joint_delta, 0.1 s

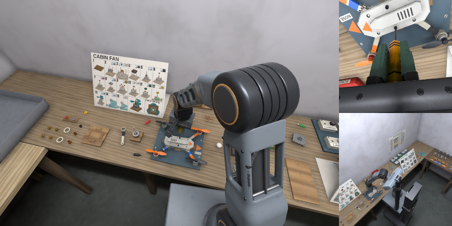R joints -27 26 117 1 37 -140, 418 183 124, 0 1 -100, 24 97 1, 17. Torso joints 527. Base. Head 8 52. Camera 14 177 748, 61 9 -79, 14 -99 0

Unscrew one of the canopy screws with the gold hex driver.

R500501498499503231483
